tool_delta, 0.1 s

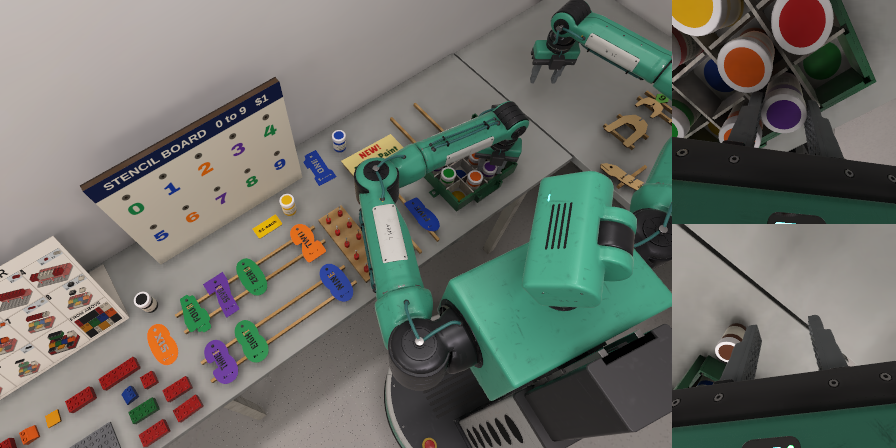R 530 1081 990, 0 100 0, 100 0 -7, 47. L 358 1158 740, -1 100 0, 98 1 -18, 41. Base. Camera 1221, -6 89 45, 100 7 0

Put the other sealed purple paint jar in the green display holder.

R488453503501503494500 L500499501500500500515 B500500500
